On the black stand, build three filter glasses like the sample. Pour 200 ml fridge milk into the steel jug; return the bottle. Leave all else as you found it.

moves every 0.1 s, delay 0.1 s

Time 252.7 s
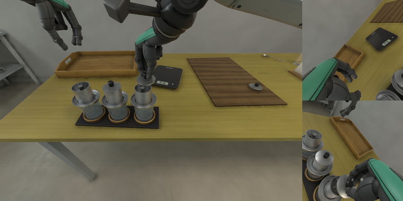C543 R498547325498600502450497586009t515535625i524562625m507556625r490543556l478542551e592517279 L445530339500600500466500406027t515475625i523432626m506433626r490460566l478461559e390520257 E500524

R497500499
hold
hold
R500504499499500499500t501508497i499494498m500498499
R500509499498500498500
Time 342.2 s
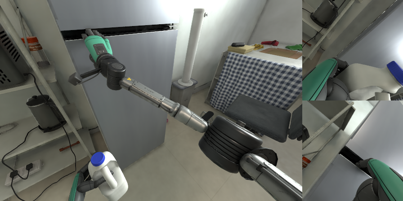C537 R443535371448539576478408532096t515488623i521607624m505609625r487607621l472603603e547560288 L458623299569517570572486432063t514496624i520419626m504417626r487414622l472408608e381563229 E500524

R503495495e507494503 Lt507461494r501506500l500499500
R505495492m499512495e509495503
R508496489e513497503
R510496485m499510496e516499502 Lt509461494r500506499l500498499
R511497483e516502501 Lt510461494l500503501
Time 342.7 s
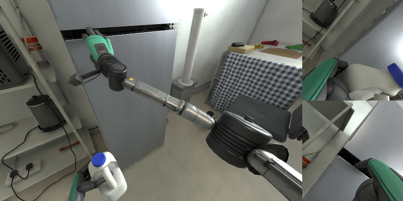C537 R446534367447538576479408532096t515488623i521606624m504611624r487607621l472602603e553558289 L458623299569517570572486432063t512496624i520419626m504416626r487413622l472406608e381563229 E500524

R511497483m500507497e516503500
R511500484m500502499e516504499 Lm500513497r500506500l500507502
R512502483499500499500m501493503e518503499 Lt511461494l500504501
R515501479498500498500m501490504e521501499
R520501470496499497500m501490503e528499498
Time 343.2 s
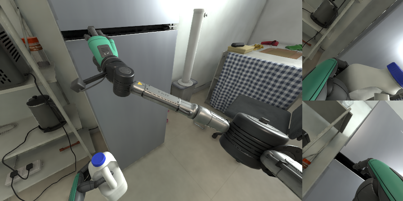C537 R451533359448539576478408532096t515488623i521606624m504615623r487607621l472603603e560559289 L458623299569517570572486432063t513496624i520419626m503416626r487413622l472410609e381563229 E500524

R525501463495499497500e531503496
R527502460495500496500e531503494
R526503462495500496500e528500495
R520501470496500497500e522497496
R514501479496500498500
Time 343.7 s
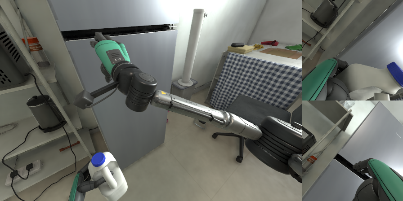C537 R464534340450548572473412539096t515488623i521606624m504607625r487607621l472603603e575560287 L458623299569517570572486432063t513496624i520419626m503416626r487413622l472410608e381563229 E500524

R507500489
R502500496
hold
hold
hold
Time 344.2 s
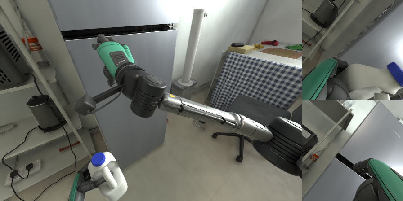C537 R467535337451550571471414541096t515488623i521606624m504607625r487607621l472603603e579560286 L458623299569517570572486432063t513496624i520419626m503416626r487413622l472410608e381563229 E500524

Lt511461494r500506500l499502501
R501498498
hold
R502499498 Ll500501500
hold
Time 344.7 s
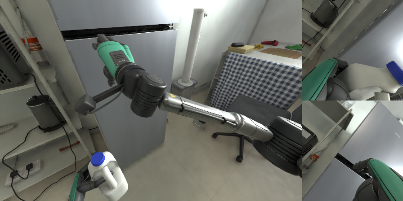C537 R467535336451550571471414541096t515488623i521606624m504607625r487607621l472603603e579560286 L458623299569517570572486432063t514496625i520419626m503416626r486413622l471410609e381563229 E500524

hold
hold
R500499499
hold
hold
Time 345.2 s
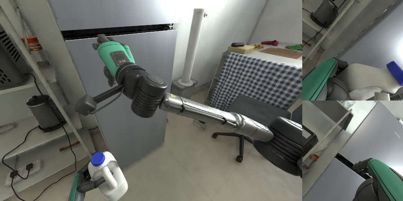C537 R467535336451550571471414542096t515488623i521606624m504607625r487607621l472603603e579560286 L458623299569517570572486432063t514496625i520419626m503416626r486413622l471410609e381563229 E500524

R508501500497503500500
R517504502494507500500
R525506503491510500500
R530508504489512500500e510498497
R532509505488512500500e511497497 L502500497499503499500
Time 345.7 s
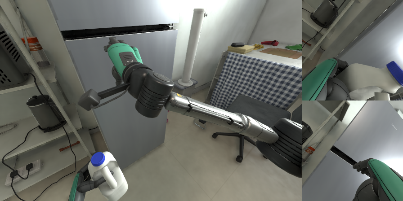C537 R475537338458558570477418553096t515488623i521606624m504607625r487607621l472603603e581560285 L458623299569517570572486432063t514496625i520419626m503416626r486413622l471410609e381563229 E500524

R533508506488512500500e510497497 L504504494499507499500
R533509506488513500500e508498497 L505509490499511500500
R533508505488513500500e507498498 L507511488499515500500
R532509505488513500500e506498498 L510512487499517500500
R532509506488513500500e505498498 L512511489499518500500
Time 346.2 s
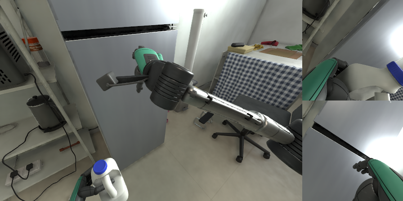C537 R495544341475574562493435575096t515488623i521606624m504607625r487607621l472603603e587559283 L462629294583517553555486418063t514496625i520419626m503416626r486413622l471410609e380562229 E500524

R533508506488513500500e506497498 L514508491499518500500
R533509506488513500500e506498498 L516506492498518500500
R532509506488513500500e505498498 L518503494499519500500
R532509507488513500500e505498498 L520500496499519500500
R533510507488513501500e505498498 L523498497499518500500
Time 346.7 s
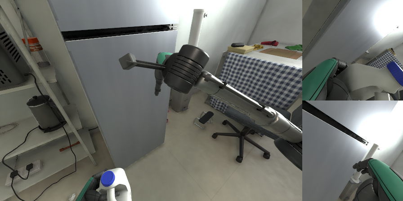C537 R511549345487585550511451586096t515488623i521606624m504607625r487607621l472603603e590559283 L470633290595517525527486405063t514496625i520418626m503416626r486413622l471410609e381563230 E500524

R533510506488513501500 L527496498499518500500
R533509506488512500500 L532493500499518500500e506504518
R533509507487512500500 L535490500499517500500e508504522
R533509507487513500500 L538487501499516500500t509460494r501506500l501500500
R533509507488513500500 L541486502499516501500
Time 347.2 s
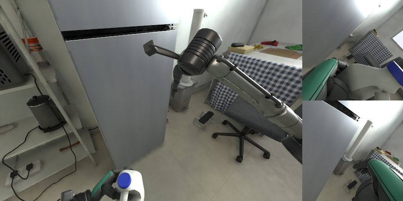C537 R531556348496596529535474590096t515488623i521606624m504607625r487607621l472603603e593557281 L489631288598517490492486401063t514496625i520419626m503416626r486413622l472410608e385566241 E500524

R533509507488513500500 L542484502499514500500
R533510507488512500500 L541482502499512500500
R533509507488512500500 L540481503499510500500
R532509507489513500500 L540479504500508501500
R527508505491511500500e502494501 L539478505500506501500t511461494i499521496r500505499l500505501
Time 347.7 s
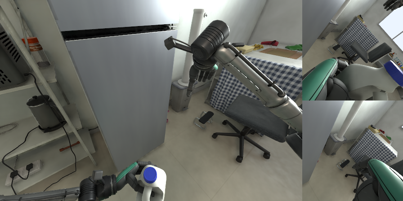C537 R547561351499600509553493584096t515488623i521606624m504607625r487607621l472603603e594557281 L509624289594517470472487405062t512495624i521418626m503416626r487413622l472410608e391569252 E500524

R521506504493508500500 L538476507499505500500t512461494l500503501
R512502502496504500500 L535475510499503500500
R504500500 L533473514
R500499498500500499500 L527473518499498501500r501506500l500501500
L521471524499495501500
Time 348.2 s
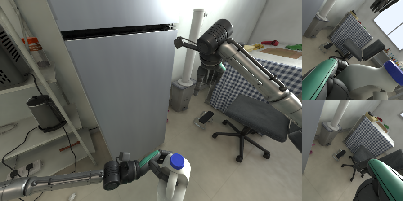C537 R554564353500600500561500579096t515488623i521606624m504607625r487607621l472603603e594555281 L529611295592517465467487407062t513495625i520418625m503416626r487414622l472411609e402575261 E500524

L512472529499492501500
L503474534499489501500
L494477536499487500500
L489478537499487500500
L485479536499486500500
